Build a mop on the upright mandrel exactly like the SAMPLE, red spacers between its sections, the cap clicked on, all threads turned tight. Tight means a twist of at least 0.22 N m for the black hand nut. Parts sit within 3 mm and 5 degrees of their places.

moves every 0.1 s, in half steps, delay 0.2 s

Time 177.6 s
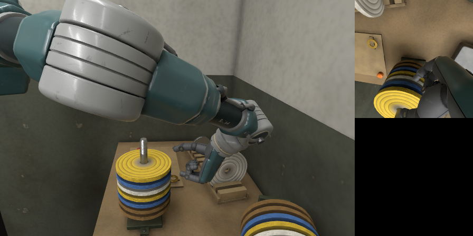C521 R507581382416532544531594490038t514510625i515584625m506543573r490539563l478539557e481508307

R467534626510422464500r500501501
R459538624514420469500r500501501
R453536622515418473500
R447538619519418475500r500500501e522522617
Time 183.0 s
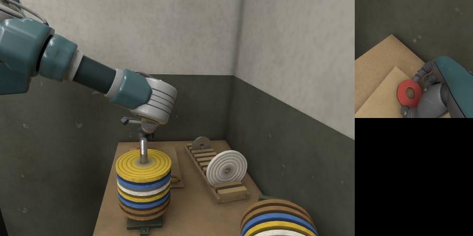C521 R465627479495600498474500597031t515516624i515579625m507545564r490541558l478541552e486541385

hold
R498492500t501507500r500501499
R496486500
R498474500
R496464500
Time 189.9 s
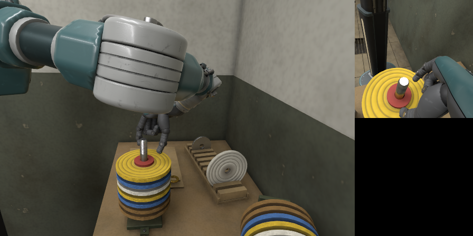C521 R485573389480593471418500557036t515512625i515581625m507543570r490540562l479539555e489510318

R496498500r500500502l501500502
hold
R502496506t500505500i500494500r500500502
R507488512502502498500t500511500i500489500r500500501
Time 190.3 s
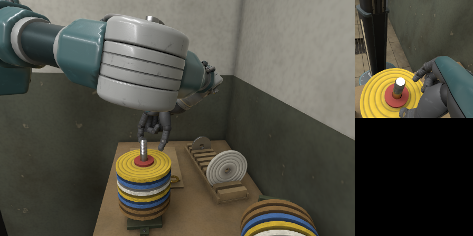C521 R485572390480593471418500557036t515511625i515581625m507544574r490540564l478539559e489510319

R527486525506508492500t500512500i500488500
R552490537511516481500t499511500i500488500
R576506544518526467500t500510500i500495500e502492502
R588528545520534455500t500504500i500495500e495496490
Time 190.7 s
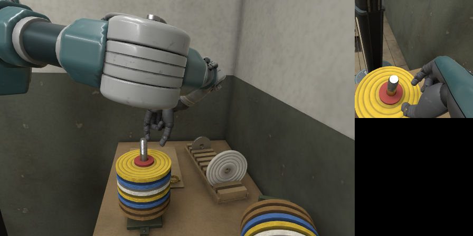C521 R489571393482595474420501560020t515522625i515570626m507544574r490540566l479539560e490510320

R594538543525538451500i500499500e491502483
R598534545527538453500t500506498i501491498m500500499r500500499l500500499e493506488
R602526548530542456500t500502500i500498500m499500500r500501500l500501500
R603520550536546460500t500505499i500495499r500500499
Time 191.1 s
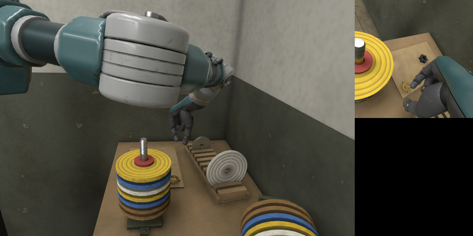C521 R509576403506599489438512577011t515528625i515564626m507544574r490540566l479539560e489509319

R596522543536544466500t500499501i500503501m500500501r500500501l500500501
R582530534532536472500i500502500
R561534525523526479500
R535532516513514487500
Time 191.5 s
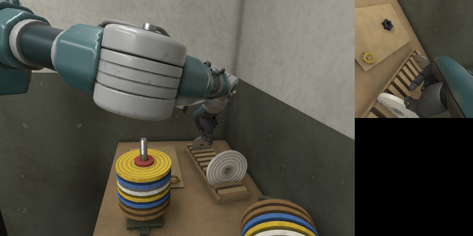C521 R530580412530595505466505594006t515532624i516561625m506543574r490540566l479539560e488512318

R516522509l500500499
R502512504e504500506
hold
hold
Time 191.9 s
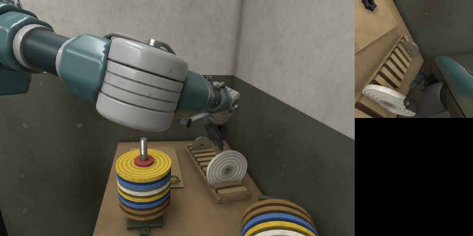C521 R537586415538592510474500597008t515530625i516562625m506544575r490540566l478539560e489516320

hold
R502508498
R508518498
R510522499
R508522500
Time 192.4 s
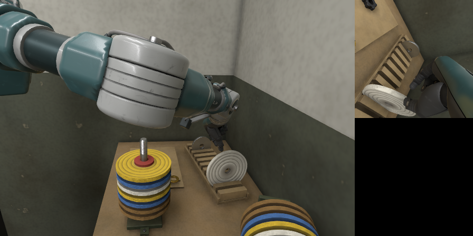C521 R538587415538592510474500597008t515530625i516562625m506544575r490540566l478539559e489515320

R508526502
R510530505
R510528505
R508522504
